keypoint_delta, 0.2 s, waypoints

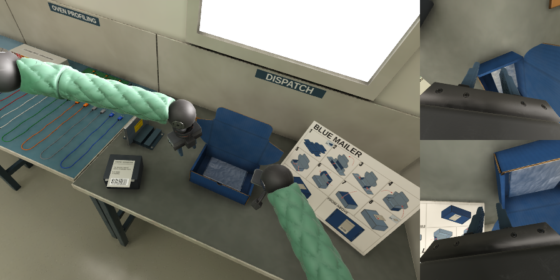R 293 693 428, 19 86 47, -93 0 37, 28. L 2 668 539, 13 98 16, 80 -20 56, 46. Base. Camera 808, 10 74 66, 99 -13 0

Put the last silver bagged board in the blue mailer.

R500500500500500500500500500 L446493528499506475494498501 B500500500
